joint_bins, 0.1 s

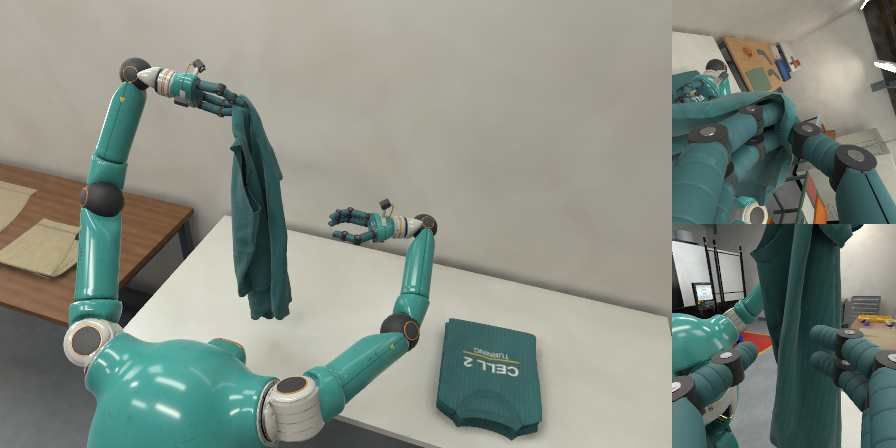R joints 80 46 -21 50 158 -106 28, 485 -171 502, -46 88 11, 89 46 2, 40, tips 0 -29 146, 12 28 147, -12 28 147. L joints 133 51 -42 43 -47 83 -53, 439 53 822, 16 -96 -21, -47 -27 84, 0, tips 0 4 147, 12 -6 147, -12 -6 148. Torso joints 479. Base. Camera -549 -499 1319, 76 24 -60, 32 -95 2

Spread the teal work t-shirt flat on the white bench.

128 128 128 128 128 128 128 81 128 128 128 128 128 128 128 128 128 128 128 128 128 128 128 128 0 128 128 128 128 128 128 128 128 128 128 128 128 128
